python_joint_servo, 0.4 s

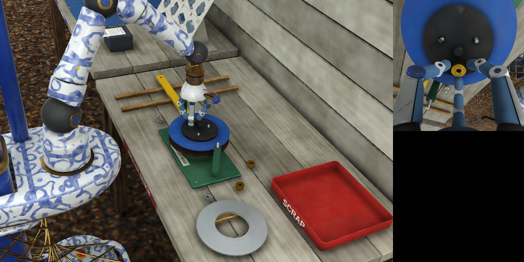R joints -38 28 -42 108 24 52 164, 490 31 138, 0 1 -100, -100 0 0, 33, tips 0 -24 147, 22 12 147, -21 13 147. Torso joints 496. Base. Camera -60 -1129 1063, 35 71 -61, 91 -40 6
arm.servo_j([-0.655, 0.488, -0.734, 1.893, 0.416, 0.913, 2.857])
arm.gripper.move(0.033)
arm.move_thumb(0.000, -0.024, 0.147)
arm.move_index(0.022, 0.012, 0.147)
arm.move_middle(-0.021, 0.013, 0.147)
torso.move(0.496)
base.move(0.000, 0.000, 0.000)

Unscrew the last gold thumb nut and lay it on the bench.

arm.servo_j([-0.726, 0.526, -0.827, 1.892, 0.475, 0.933, 2.968])
arm.move_index(0.021, 0.012, 0.147)
arm.move_middle(-0.021, 0.013, 0.146)
